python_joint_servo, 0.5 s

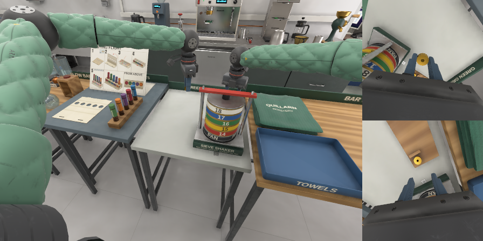R joints 104 9 -111 69 -70 77 64, 913 96 136, -1 0 -100, -14 -99 0, 44. L joints 116 48 -116 99 105 -81 -10, 811 303 202, 1 0 -100, 83 56 1, 29. Torso joints 542. Camera 144 40 553, 72 32 -62, 41 -91 0
right.servo_j([1.816, 0.157, -1.945, 1.212, -1.220, 1.350, 1.109])
right.gripper.move(0.044)
left.servo_j([2.024, 0.843, -2.032, 1.721, 1.835, -1.413, -0.183])
left.gripper.move(0.029)
torso.move(0.542)

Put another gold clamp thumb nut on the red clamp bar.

right.servo_j([1.722, 0.113, -1.939, 1.107, -1.277, 1.321, 0.766])
left.servo_j([2.042, 0.867, -2.033, 1.741, 1.838, -1.428, -0.092])
left.gripper.move(0.019)
